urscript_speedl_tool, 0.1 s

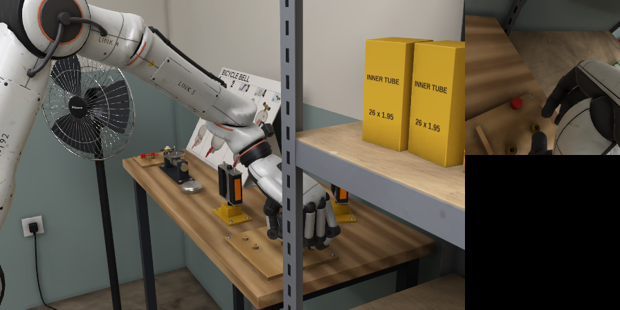R 113 483 918, 0 100 0, 83 0 -55, 13, tips 25 42 155, 25 91 157, 9 62 105, -14 57 94, -31 56 85. Camera 506, -1 30 95, 100 4 0

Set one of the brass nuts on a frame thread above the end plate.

speedl(in_tool([-0.002, 0.000, 0.020, 0.00, 0.00, 0.00]), a=5)
rq_move(230)
set_thumb([0.000, 0.000, 0.000])
set_index([0.000, 0.000, 0.000])
set_middle([0.000, 0.000, 0.000])
set_ring([0.000, 0.000, 0.000])
set_little([0.000, 0.000, 0.000])
